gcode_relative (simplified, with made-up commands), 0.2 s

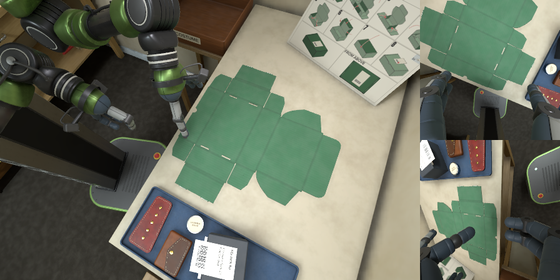R 371 1 214, 37 -9 -93, -90 23 -38, 45, tips 0 -32 130, 12 31 131, -12 30 131. L 533 73 229, 20 0 -98, 1 -100 0, 126, tips 0 76 145, 12 -74 147, -12 -74 147. Base. Camera 673 -191 706, -14 35 -93, 98 17 -9

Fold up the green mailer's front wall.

T1 G91 G1 X0.0 Y1.0 Z0.0 A-0.1 B0.1 C0.0 S45.0
T2 G91 G1 X0.2 Y0.8 Z-0.2 A-0.1 B0.0 C0.0 S126.1
M100 (base) 21.2 46.8 -3.1
